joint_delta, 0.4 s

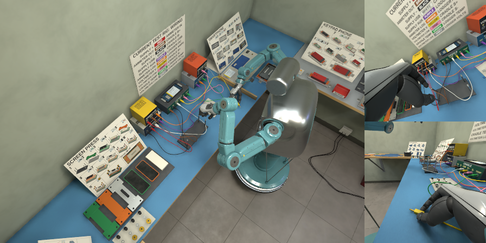R joints 81 62 -86 128 -81 38 -166, 367 -86 14, -47 40 -79, 65 76 0, 0, tips 16 35 124, 16 55 126, 6 44 73. L joints 112 63 -46 117 -95 111 -127, 469 309 305, 1 -3 -100, -100 -7 0, 11, tips 15 -28 125, 15 -66 125, 6 -43 74. Torso joints 170. Base. Camera 248 1055 1474, 24 -48 -85, -90 -44 -1

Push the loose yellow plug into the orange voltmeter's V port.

R499500500500500499499500t500509497i501492497m500500496 L500500500500500500500499t499500499i500501500m500500500 B500500500
